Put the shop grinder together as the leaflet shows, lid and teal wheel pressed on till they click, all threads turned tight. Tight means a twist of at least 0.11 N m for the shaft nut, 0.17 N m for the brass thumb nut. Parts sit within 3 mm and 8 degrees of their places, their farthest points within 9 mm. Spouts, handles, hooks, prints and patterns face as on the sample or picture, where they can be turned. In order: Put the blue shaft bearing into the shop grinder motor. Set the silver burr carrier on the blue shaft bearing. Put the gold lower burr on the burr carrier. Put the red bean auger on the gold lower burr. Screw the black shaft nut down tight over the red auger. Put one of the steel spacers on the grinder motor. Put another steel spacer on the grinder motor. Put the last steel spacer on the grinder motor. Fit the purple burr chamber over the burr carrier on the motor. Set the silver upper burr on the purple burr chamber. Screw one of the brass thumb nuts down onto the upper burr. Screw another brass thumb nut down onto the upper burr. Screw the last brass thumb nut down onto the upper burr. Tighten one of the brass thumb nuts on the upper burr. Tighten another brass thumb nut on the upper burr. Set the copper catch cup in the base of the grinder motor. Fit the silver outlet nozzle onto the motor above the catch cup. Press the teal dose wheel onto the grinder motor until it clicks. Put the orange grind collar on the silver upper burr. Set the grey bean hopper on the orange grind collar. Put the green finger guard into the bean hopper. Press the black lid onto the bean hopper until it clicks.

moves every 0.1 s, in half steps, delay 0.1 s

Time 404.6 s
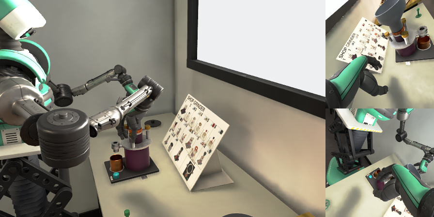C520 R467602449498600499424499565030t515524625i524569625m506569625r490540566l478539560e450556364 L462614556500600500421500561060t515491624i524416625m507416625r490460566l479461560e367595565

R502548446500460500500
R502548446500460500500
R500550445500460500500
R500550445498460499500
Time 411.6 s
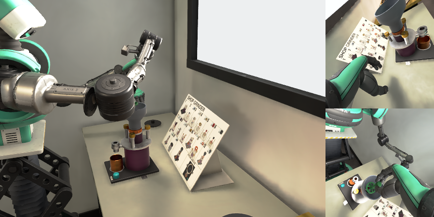C520 R468570495499600499429500570009t515536624i524559625m506560625r490543556l478542551e469549405 L462614556500600500421500561060t515491624i524416625m507416625r490460566l479461560e367595565

R500512518
R499506507
R500502503
hold
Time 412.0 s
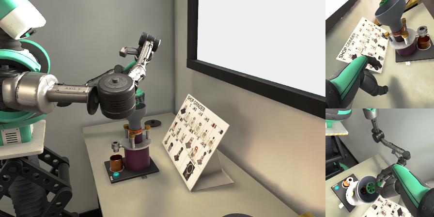C520 R468573501499600499433500574009t515536624i524559625m506560625r490543556l478542551e469549408 L462614556500600500421500561060t515491624i524416625m507416625r490460566l479461560e367595565

R500500500500502500500
hold
hold
R500510497502498504500
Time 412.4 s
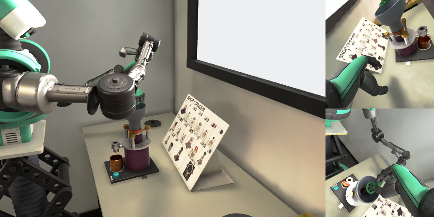C520 R468573501499600499434500575009t515536624i524559625m506560625r490543556l478542551e469549408 L462614556500600500421500561060t515491624i524416625m507416625r490460566l479461560e367595565

R500524497502496507500
R500546497500496506500
R501560498e497522492
R501564498e496520489
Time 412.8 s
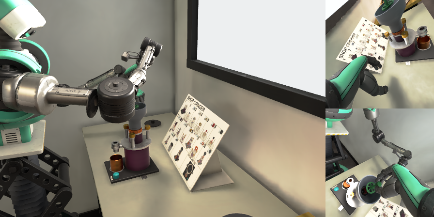C520 R468577501496600500432498574009t515536624i524559625m506560625r490543556l478542551e469552408 L462614556500600500421500561060t515491624i524416625m507416625r490460566l479461560e367595565

R500556500
R500542500
R500528500t500513496i499492497m500492497
hold
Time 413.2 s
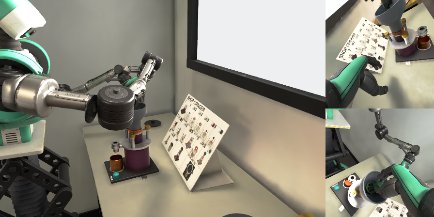C520 R468589500496600499432498573009t515536624i524559625m506560625r490543556l478542551e468556406 L462614556500600500421500561060t515491624i524416625m507416625r490460566l479461560e367595565

hold
hold
hold
R500500500
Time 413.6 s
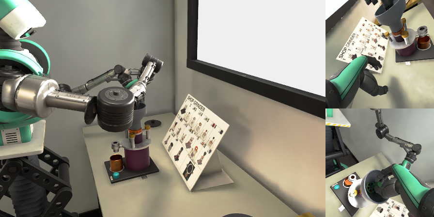C520 R468591500496600500432498573009t515535624i524558625m506560625r490543556l478542551e468557406 L462614556500600500421500561060t515491624i524416625m507416625r490460566l479461560e367595565

R500506500
R500510500
R498512499
R500510500
R500512500
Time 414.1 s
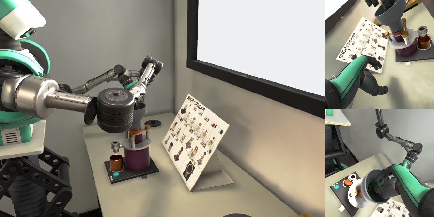C520 R468592500496600500432498573009t515535624i524558625m506560625r490543556l478542551e468558406 L462614556500600500421500561060t515491624i524416625m507416625r490460566l479461560e367595565

R500512500
R498508499t502514496i498494498
R500500500
hold
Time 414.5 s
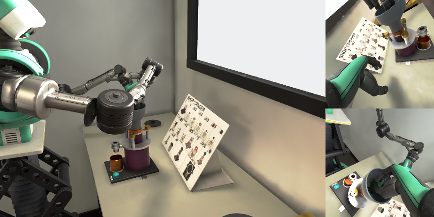C520 R468594500496600500432498573009t515535624i524558625m506560625r490543556l478542551e468559406 L462614556500600500421500561060t515491624i524416625m507416625r490460566l479461560e367595565

R500500500
hold
hold
hold
R500500500498498499500t501511496i499494498m500494497 L502488504500498500500t500498500i500503500m500502500
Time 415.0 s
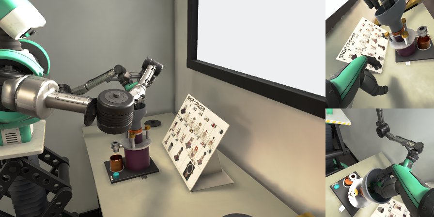C520 R468594500496600500432498573009t515535625i524559625m506560625r490543556l478542551e468559406 L462614556500600500421500561060t515491624i524416625m507416625r490460566l479461560e367595565

R500500500497498497500t500504499i500498499m500498499 L504478511500494500500t500492500i500508500m500508500
R500500500497500497500t500499500i500501500m500501500 L508482525500486500500t500488500i500513500m500512500
Rt500499500m500501500 L510498538500478500500t500489500i500511500m500512500
Rt500498500i500502500m500502500 L514516551500470500500t500499499i500501500m500501499
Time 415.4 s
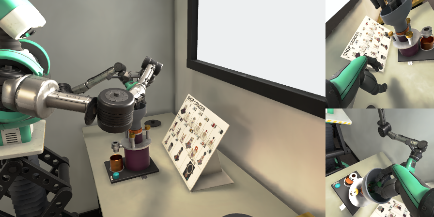C520 R468594500498600498432500573012t515534625i524560625m506561625r490543556l478542551e468558406 L463612559500600500417500556042t515482625i524426625m507425625r490460566l479461560e368594566

R500496500t500498500i500503500m500502500 L517530560500464500500t501494499i499502500m500503499r500500498l500500499
R500480500500498500500t500494500i500506500m500505500r500500501l500500501 L519536564500462500500t500498500i500502500m500502500r500499500l501500500
R500462500t500493500i500507500m500507500r500498504l500498504 L521536565500462500500r500499500
R505450491500502500500m500504500r500497505l501497504 L521534565501460498500i500501500m499500500r500500501
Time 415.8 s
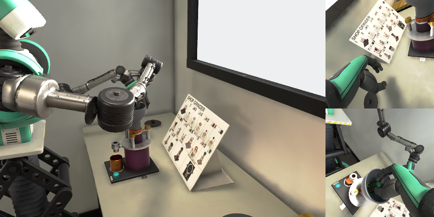C520 R468591500498600498431500573020t515530625i524564625m506565625r490543556l478542551e468558406 L466617571500600499406500534033t515477624i524430625m507429625r490460566l479461559e367595566

R513450482500506500500t500499499i499501500m499500500r500498506l501499503 L519534564501460498500t500494499i500503500m500503499r500500499l500500499
R530464462501510498500t500498499i499502500m500501500l500500502 L518534562503462500500t500499500i500500501m500501500r500501500l499500500
R543482444500514500500t500498500l500500502 L520534562503462500500t500495499i500502500m500503500r500500499l500500499
R554502428500516500500r500500502e489496436 L522536564501462498500t500502501i500499500m500499501r500500501l500500501
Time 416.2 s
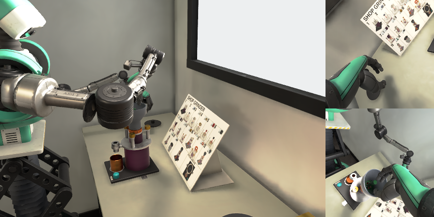C520 R472583495498600498435500576027t515526624i523568625m506568625r490540563l478540555e468554404 L470625585500600500400500507028t515474624i524431626m506431625r490460566l478461559e368595565

R559516422500518500500r500500502l500500502e485498429 L520536562500462500500
R559538422501520498500r500500502 L520534562500462500500
R557556425500518500500r500500502l501500502 L519534564503460500500t500501500
R554568431500518500500 L521534565503460500500
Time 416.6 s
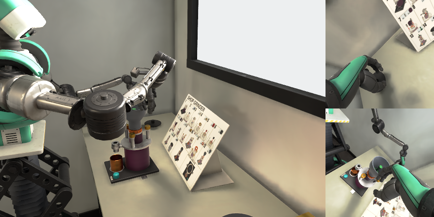C520 R484588480498600499446500584030t515524625i523569625m506569625r490540565l478540558e465555390 L474632598500600499402499480031t515476625i524431625m506430625r490460566l479461560e373595563

R553572432498518499500 L520534562503462500500
R552572434500516497500l500499501 L520532562501464498500
R549568437501514498500 L519532558501464498500
R541560446500514500500 L517532551503470500500
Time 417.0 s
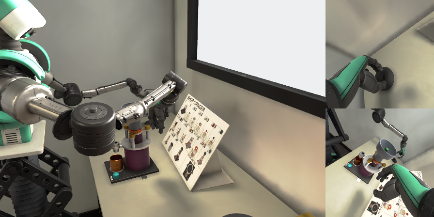C520 R494603466499600499456500590030t515524625i523569625m506569625r490540566l479539559e460559380 L478639611500600499411499455031t515476624i524431625m506430625r490460566l479461560e380594562

R532550459500512500500 L513530540502476501500
R521536473e494500489 L509524529500482500500
R512524484498504499500 L507516519501488498500
R507512492 L505510510503494500500
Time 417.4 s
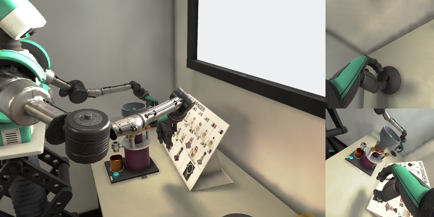C520 R500612458499600500462500593030t515524625i523569625m506569625r490540566l478539559e458561376 L480645618500600499419499441031t515476624i524431625m506430625r490460566l479461560e388590561

R501506498
L500500500
hold
hold
hold
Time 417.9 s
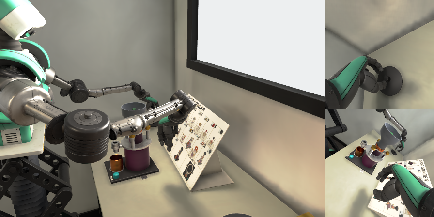C520 R501614457499600499463501593030t515524625i523569625m506569625r490540566l478539559e458561376 L481646619500600500420500440031t515476624i524431625m506430625r490460566l479461560e389589561

L498512499
L496528499
L496542499498500499500
L500544500
L500536500
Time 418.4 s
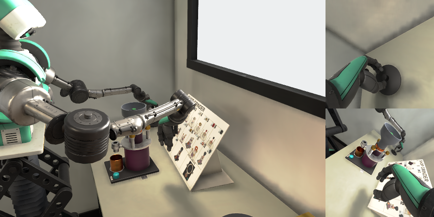C520 R501613458499600499463501593030t515524625i523569625m506569625r490540566l478539559e458561376 L480651619500600499420500440031t515476624i524431625m506430625r490460566l479461560e390589560

L500524500
L498514499
hold
hold
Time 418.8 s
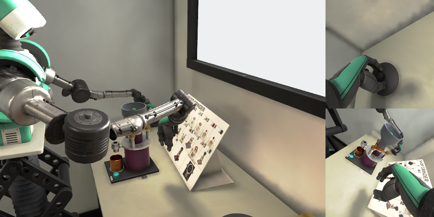C520 R501613458499600499463501593030t515524625i523569625m506569625r490540566l478539559e458561376 L480657619500600499420500440031t515476624i524431625m506430625r490460566l479461560e392588559

Lt500497500i500503500m500503500
Lt500495500i500505500m500505500
Li500505500m500505500
Lt500494500i500505500m500505500
